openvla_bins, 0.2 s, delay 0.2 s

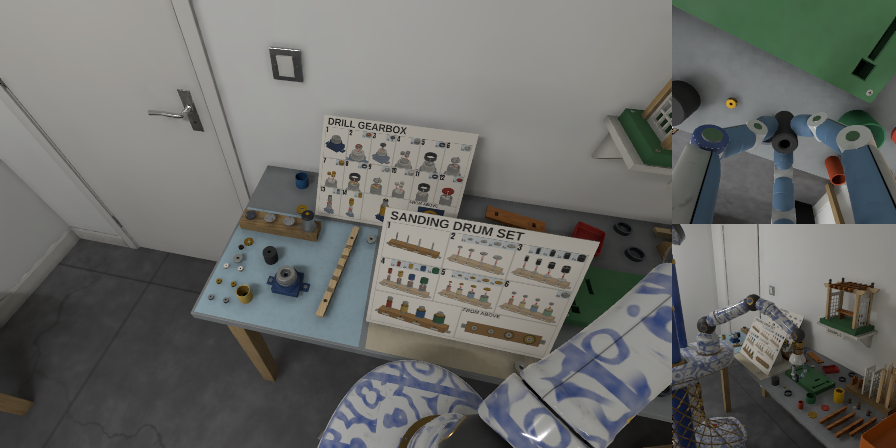R 717 251 677, 1 63 78, 96 22 -19, 15, tips 0 -15 146, 14 7 146, -15 8 146. Base. Camera 780, 0 -63 -78

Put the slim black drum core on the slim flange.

112 96 130 129 114 113 1 128 128 128 128 128 128 128 128 128 128 128 128
